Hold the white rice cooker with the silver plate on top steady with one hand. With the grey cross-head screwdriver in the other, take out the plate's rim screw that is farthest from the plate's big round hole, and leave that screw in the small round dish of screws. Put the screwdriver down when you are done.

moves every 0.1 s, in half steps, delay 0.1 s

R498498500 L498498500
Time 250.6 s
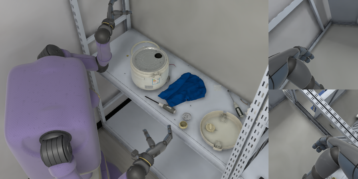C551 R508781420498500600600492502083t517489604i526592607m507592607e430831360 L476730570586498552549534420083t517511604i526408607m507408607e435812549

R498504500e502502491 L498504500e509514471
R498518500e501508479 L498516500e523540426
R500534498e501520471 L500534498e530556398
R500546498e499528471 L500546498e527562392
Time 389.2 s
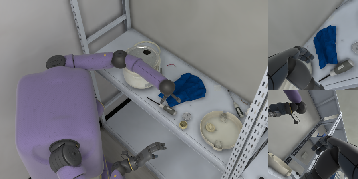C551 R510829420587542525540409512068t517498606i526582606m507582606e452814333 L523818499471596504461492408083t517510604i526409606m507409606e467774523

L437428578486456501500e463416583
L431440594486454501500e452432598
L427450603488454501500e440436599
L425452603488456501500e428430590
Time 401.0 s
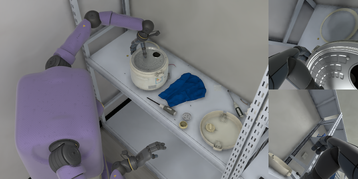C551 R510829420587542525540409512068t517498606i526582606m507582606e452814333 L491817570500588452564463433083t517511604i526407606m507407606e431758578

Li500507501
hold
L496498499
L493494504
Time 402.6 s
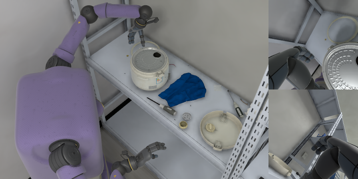C551 R510829420587542525540409512068t517498606i526582606m507582606e452814333 L489790566501587451564462433083t517511604i526408607m507408607e429747575

hold
L498496499
hold
hold
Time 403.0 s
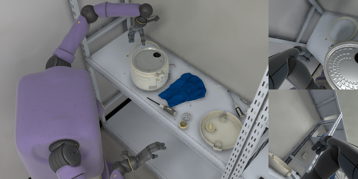C551 R510829420587542525540409512068t517498606i526582606m507582606e452814333 L489787564501587451564462433083t517511604i526408607m507408607e429746574

hold
hold
L496500501
hold
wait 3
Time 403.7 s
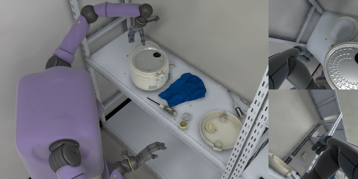C551 R510829420587542525540409512068t517498606i526582606m507582606e452814333 L489787564501587451564462433083t517511604i526408607m507408607e429746574

hold
hold
hold
hold
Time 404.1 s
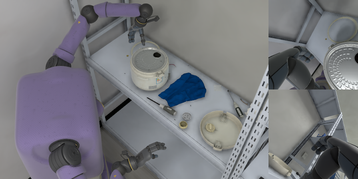C551 R510829420587542525540409512068t517498606i526582606m507582606e452814333 L489787564501587451564462433083t517511604i526408607m507408607e429746574

hold
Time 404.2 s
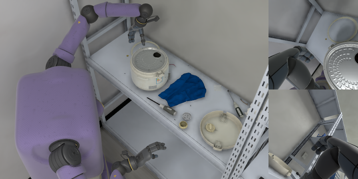C551 R510829420587542525540409512068t517498606i526582606m507582606e452814333 L489787564501587451564462433083t517511604i526408607m507408607e429746574

hold
hold
hold
hold
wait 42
done
